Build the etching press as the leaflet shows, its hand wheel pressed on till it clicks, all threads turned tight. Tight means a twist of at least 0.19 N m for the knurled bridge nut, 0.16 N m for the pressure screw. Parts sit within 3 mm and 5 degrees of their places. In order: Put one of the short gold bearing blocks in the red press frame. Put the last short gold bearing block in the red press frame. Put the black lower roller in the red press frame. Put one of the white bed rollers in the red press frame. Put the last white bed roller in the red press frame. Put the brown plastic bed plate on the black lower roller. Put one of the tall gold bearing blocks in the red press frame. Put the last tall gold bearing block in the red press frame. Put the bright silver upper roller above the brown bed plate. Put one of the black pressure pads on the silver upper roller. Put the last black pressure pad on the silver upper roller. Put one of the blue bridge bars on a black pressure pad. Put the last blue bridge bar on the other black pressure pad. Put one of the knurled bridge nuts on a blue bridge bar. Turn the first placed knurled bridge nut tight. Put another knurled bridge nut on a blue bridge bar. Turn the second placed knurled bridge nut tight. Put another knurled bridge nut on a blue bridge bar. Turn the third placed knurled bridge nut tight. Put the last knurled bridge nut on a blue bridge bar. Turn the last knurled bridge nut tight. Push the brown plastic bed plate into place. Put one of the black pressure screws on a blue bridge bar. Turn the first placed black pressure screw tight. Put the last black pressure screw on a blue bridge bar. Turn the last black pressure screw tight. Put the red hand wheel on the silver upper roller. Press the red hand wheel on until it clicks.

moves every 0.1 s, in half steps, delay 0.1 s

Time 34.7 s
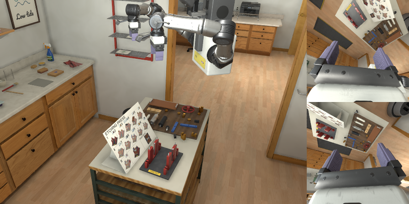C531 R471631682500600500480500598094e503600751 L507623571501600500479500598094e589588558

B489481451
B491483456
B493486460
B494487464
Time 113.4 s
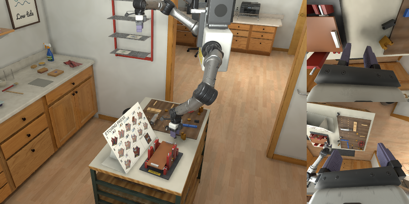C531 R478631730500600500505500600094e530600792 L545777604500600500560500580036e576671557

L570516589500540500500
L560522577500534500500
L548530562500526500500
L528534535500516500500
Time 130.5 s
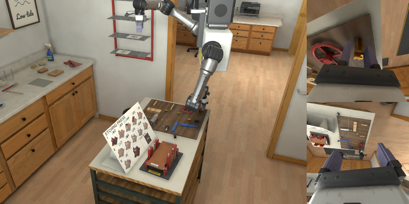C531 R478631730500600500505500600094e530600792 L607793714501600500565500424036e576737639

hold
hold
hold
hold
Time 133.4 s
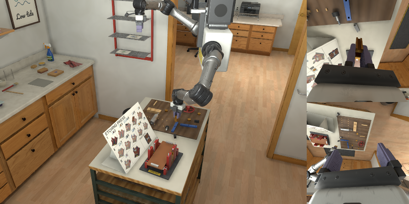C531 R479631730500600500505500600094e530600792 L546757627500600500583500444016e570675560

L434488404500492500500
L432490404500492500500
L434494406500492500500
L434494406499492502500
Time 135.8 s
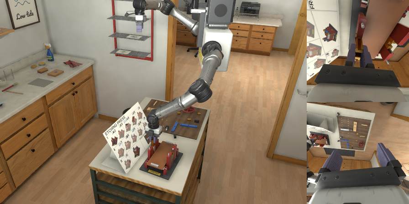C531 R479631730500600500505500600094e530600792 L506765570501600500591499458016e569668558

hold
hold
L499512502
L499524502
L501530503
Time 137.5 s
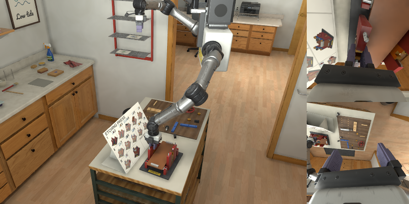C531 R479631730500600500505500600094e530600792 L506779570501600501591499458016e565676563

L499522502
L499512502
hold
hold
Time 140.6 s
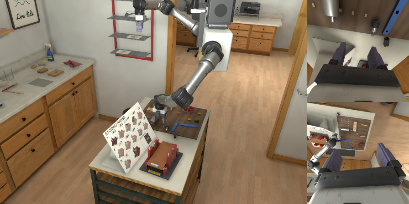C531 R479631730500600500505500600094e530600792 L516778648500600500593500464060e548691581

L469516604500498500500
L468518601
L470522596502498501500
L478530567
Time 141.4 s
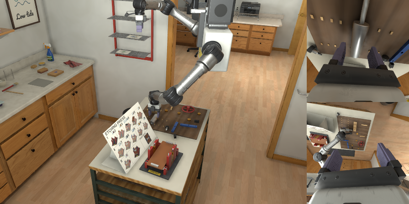C531 R479631731500600500505500600094e530600792 L508787677500600500594500466060e536705609

hold
L497512501
L497524503
L499532504
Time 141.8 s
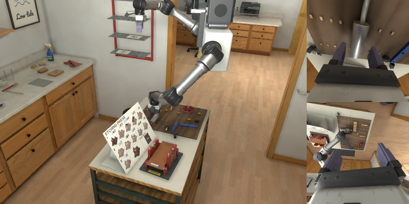C531 R478631730500600500505500600094e530600792 L507789677500600500594500466060e536706609

L499532502
L500532500
L500532500
L501530498
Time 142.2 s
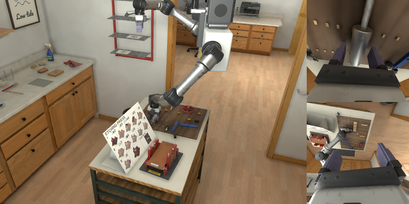C531 R478631730500600500505500600094e530600792 L507795677500600500594500466060e538709613

L500526500
L500516500
L500506500
hold
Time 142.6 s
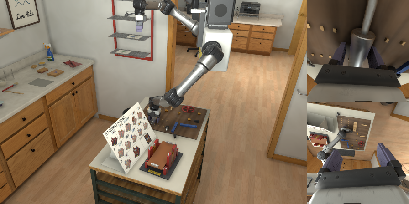C531 R479631731500600500505500600094e530600792 L507800677500600500594500466060e539711615

L500500500500500500460
L500500500500500500460
L500500500500500500460
L500500500500500500460
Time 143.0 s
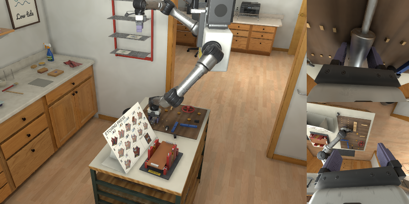C531 R479631730500600500505500600094e530600792 L507800677500600500594500466051e539711615

L500500500500500500460
L500500500500500500460
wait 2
L500484500e492488493
L500468500
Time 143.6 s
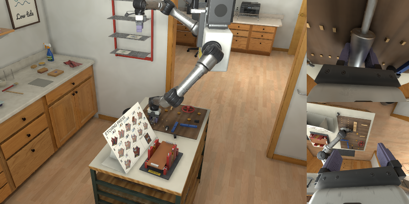C531 R479631730500600500505500600094e530600792 L507800677500600500594500466040e539711615

L496456501
L493456502502492501500
L497464503503454499500
L500478500501412498500
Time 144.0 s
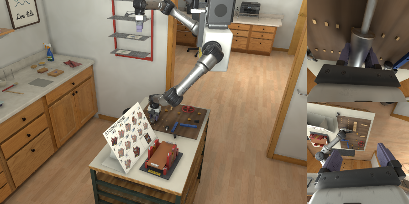C531 R479631731500600500505500600094e530600792 L507794677500600500595500468040e537708612

L500490500501390498500
L497494501500388500500
L497494501500388500500e528528504
L497494501500388500500
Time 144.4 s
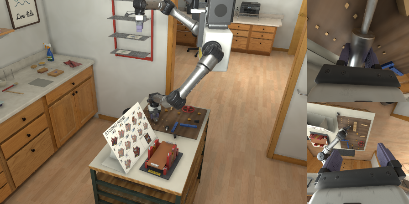C531 R479631730500600500505500600094e530600792 L507792677500600500592500539040e543713611

L498494499500388500500e530526506
L498494499502386501500
L498494499502386501500
L500494500501388498500e534528512
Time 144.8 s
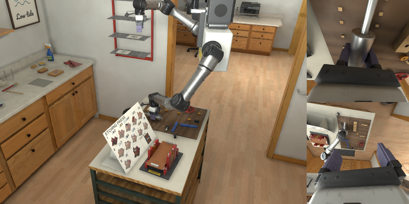C531 R479631730500600500505500600094e530600792 L507792677500600500533500595040e550719613

L499494502500388500500
L497494501500388500500
L500494500500386500500e535526521
L498494499500388500500
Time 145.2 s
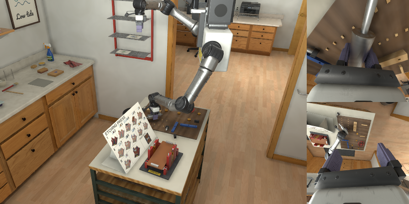C531 R479631730500600500505500600094e530600792 L507792677500600500452500588040e558726617

L498492499502388501500
L499492497502394501500e537524526
L502484484500428500500e528514504
L503472463500464500500e519502477
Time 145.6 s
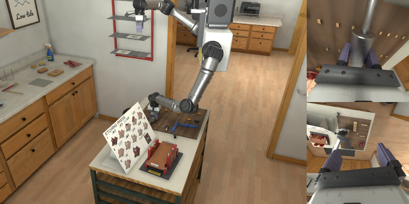C531 R479631731500600500505500600094e530600792 L507792677500600500403500524040e566731622

L505458434500476500500e523494449
L508450413500474500500e530488434
L510444402500470500500e534484427
L512444400500468500500e534480429
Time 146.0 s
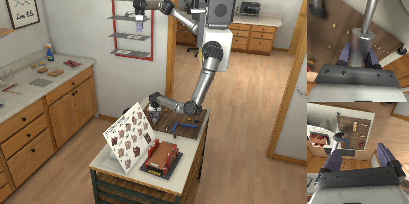C531 R479631731500600500505500600094e530600792 L509785665500600500400500500040e572730613

L510446400498468499500e535478432
L511448398498468499500e534476434
L510450395500468500500e536472436
L512452396500468500500e537470439
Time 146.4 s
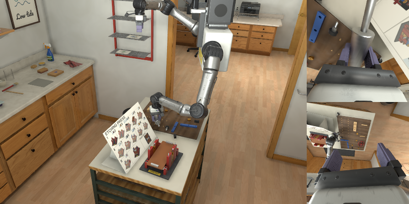C531 R479631731500600500505500600094e530600792 L511775643500600500403500476040e580726599

L510456395500466500500e536468441
L511460393498466499500e537466445
L512466390498466499500e537464450
L511470391500466500500e536464451
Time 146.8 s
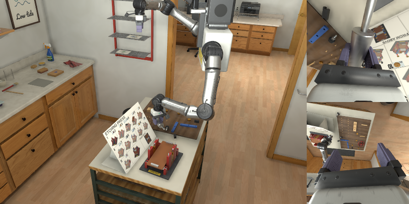C531 R479631731500600500505500600094e530600792 L514766621500600500412500453040e588720586

L512474390500464500500e535464455
L513476388498464499500e533466461
L513480388498464499500e531468467
L513484388500464500500e527470471
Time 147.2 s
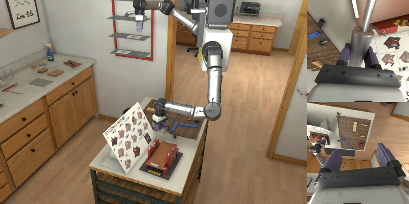C531 R479631731500600500505500600094e530600792 L517762598500600500427500431040e596712577

L513490388500464500500e523474478
L512498390498466499500e517480483
L510520402498470499500e508494494
L507542420498474499500e501504504
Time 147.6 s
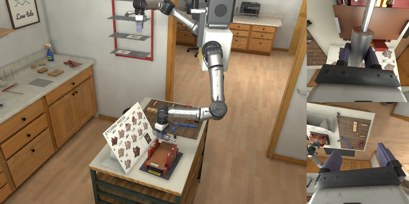C531 R479631731500600500505500600094e530600792 L520761575500600501448501415040e601707573

L505550455e494512511
L502542484500496500500e494512511
L498520499e495508507
Le497502501
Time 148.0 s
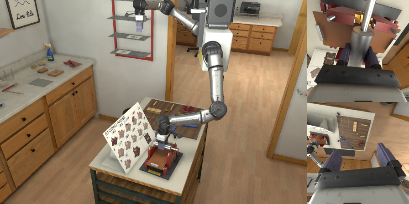C531 R479631731500600500505500600094e530600792 L521772564500600501458501409040e600710575

L497496501
L500494500
L498492499499500502500
L498488499502500507500
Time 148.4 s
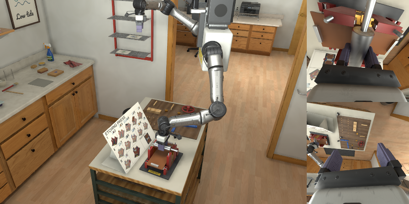C531 R479631731500600500505500600094e530600792 L521773564500600501458501409040e600710575

L496484499504500512500
L496482499505500515500
L494484498505500515500
L497498497503500510500
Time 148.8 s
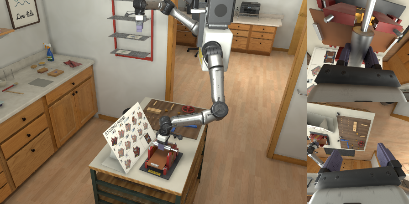C531 R479631731500600500505500600094e530600792 L521771564493600503458500409040e603710575

L499510497
L500510500
L501502498
L501496496
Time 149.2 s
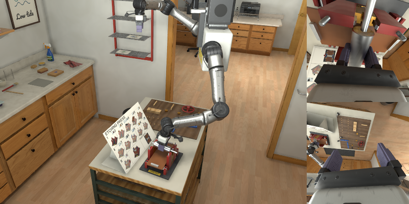C531 R479631731500600500505500600094e530600792 L521774564489599505458499409040e604712577

L501496496499500497500
L501500498498500493500e491494495
L501502498495500490500e485494495
L501502498493500489500
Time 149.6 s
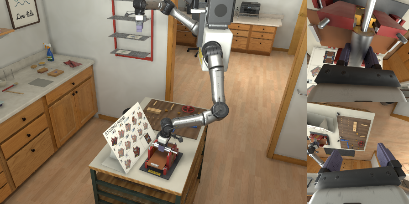C531 R479631731500600500505500600094e530600792 L521775564491600504458500409040e604711576

L499502497493500489500
L499510497497500490500
L496516499498500495500
L498520499499500497500
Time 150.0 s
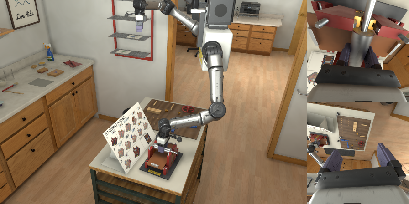C531 R479631731500600500505500600094e530600792 L521777563499600500458499409040e600712577

L498516499
L498506499
hold
hold
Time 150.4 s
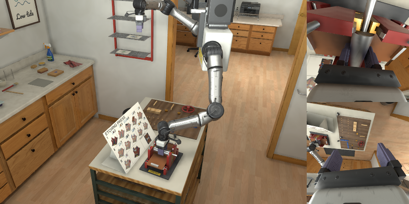C531 R479631731500600500505500600094e530600792 L521782564500600500458500409040e598713579

L501500498500500500510
hold
hold
hold
hold
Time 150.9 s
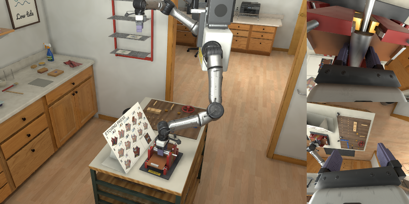C531 R478631730500600500505500600094e530600792 L521782563500600499458499409050e598713579

hold
hold
hold
L500482500
L499460502500500500486
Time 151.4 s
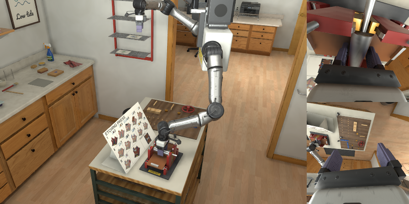C531 R478631731500600500505500600094e530600792 L521782564500600500458500409050e598713579

L502436507500504500500e518474474
L508430520500510500500
L519456543500520500500
L527494567501530498500
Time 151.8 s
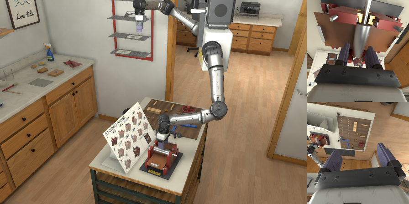C531 R478631730500600500505500600094e530600792 L522769566499600499454499411039e601709574

L532520582501536498500
L531526581500536500500
L531526581500536500500e519506507
L531526581501538498500
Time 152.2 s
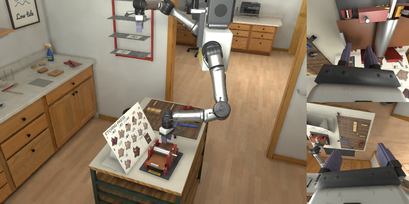C531 R479631730500600500505500600094e530600792 L528773583500600499433499426036e607710575

L529526578500536500500
L531528579502536501500
L533528580502536501500
L529526578500536500500
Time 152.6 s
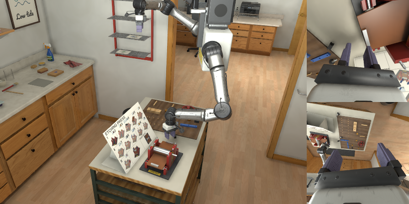C531 R479631731500600500505500600094e530600792 L535779600500600499415499447036e611712577

L529526580500536500500
L529526580501536498500e498516516
L531526579501536498500e497516516
L530528577500536500500
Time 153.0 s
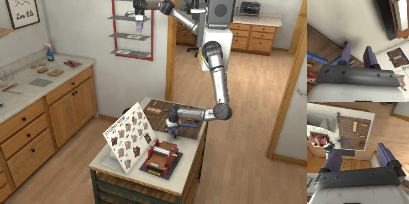C531 R479631730500600500505500600094e530600792 L541784617500600499404500472036e611715581

L525534566502530501500
L518540551502522501500
L510536527500512500500
L505528510
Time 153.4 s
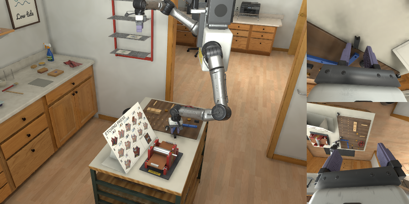C531 R478631730500600500505500600094e530600792 L546792629500600500400500491036e611720586

L500516500500502500500
hold
hold
hold
L502510501500498500500
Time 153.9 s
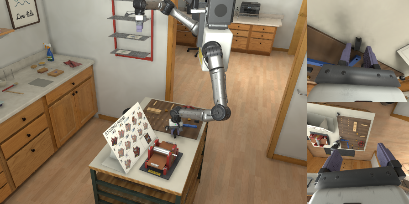C531 R479631730500600500505500600094e530600792 L546795630500600500400500493036e611721588

L502522501501496498500
L502526501
L500522500
L500514500
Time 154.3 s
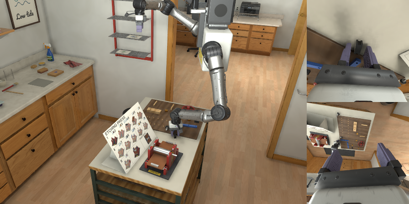C531 R478631731500600500505500600094e530600792 L546799630501600500400501491036e611723590

hold
hold
L500500500500500500464
hold
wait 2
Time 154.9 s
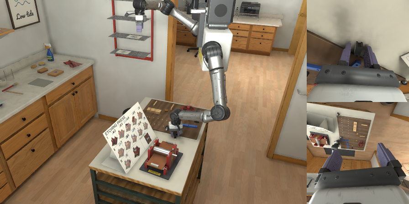C531 R479631730500600500505500600094e530600792 L546800630501600500400501491036e611723591

hold
hold
hold
hold
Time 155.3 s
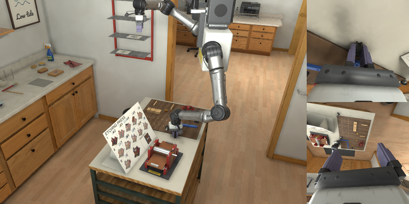C531 R479631730500600500505500600094e530600792 L546800630501600500400501491016e611723591

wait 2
L500480500
L499458497
L493432489500502500500e496474464
L487414478500506500500e487464453
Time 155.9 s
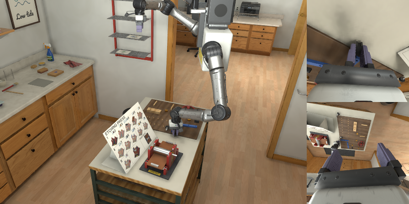C531 R479631731500600500505500600094e530600792 L546794630500600500400500491016e611722589

L474410459500510500500e479456446
L464420445500514500500
L454430433500518500500
L450438427500518500500
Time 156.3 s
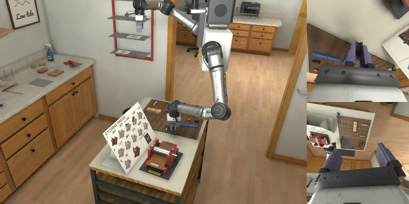C531 R479631730500600500505500600094e530600792 L540776620500600500400500499016e608713578

L447444422500518500500
L445450421500520500500
L442456418500522500500
L443464416498522499500
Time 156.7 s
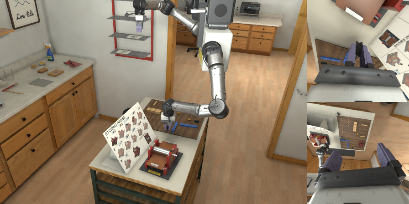C531 R478631730500600500505500600094e530600792 L529765604500600500401500514016e601702568

L442474411498522499500
L441484411499522502500
L439494410499522502500
L442504413499522502500
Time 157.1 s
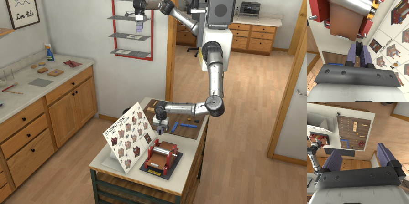C531 R479631730500600500505500600094e530600792 L516760585500600500405500530016e593694564

L450518427500518500500
L461530443498514499500
L478534471
L493530489497504501500
